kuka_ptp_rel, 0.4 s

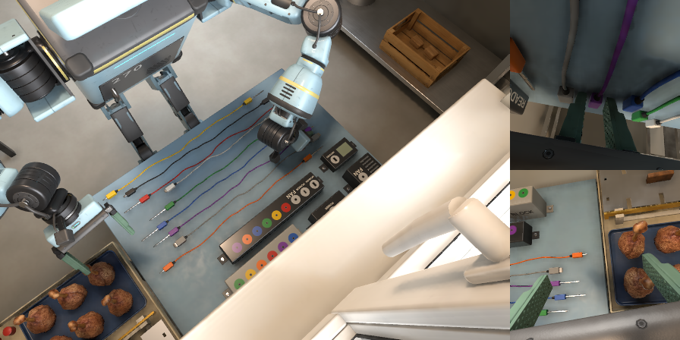R joints 141 81 -105 134 70 -69 52, 476 -335 194, 57 6 -82, 10 -99 0, 110. L joints 125 28 -126 101 76 -99 -16, 482 300 16, -1 71 -71, -100 0 1, 22. Torso joints 374. Base. Camera 780 -191 991, -28 27 -92, 64 77 3

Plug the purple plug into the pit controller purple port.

L: GRIP(0.0)
